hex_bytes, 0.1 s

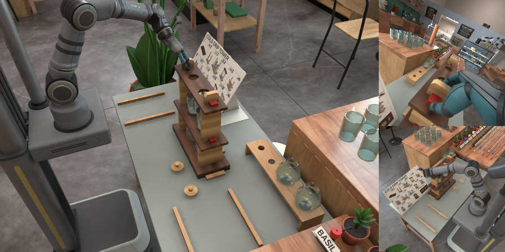R -33 660 1096, 36 93 2, 33 -11 -94, 32, tips 13 19 104, 19 64 105, 4 64 104. Base. Camera 1011, -2 67 74, 100 3 0

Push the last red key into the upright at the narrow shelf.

800800800800800800C96800800800800800800800800800800800800
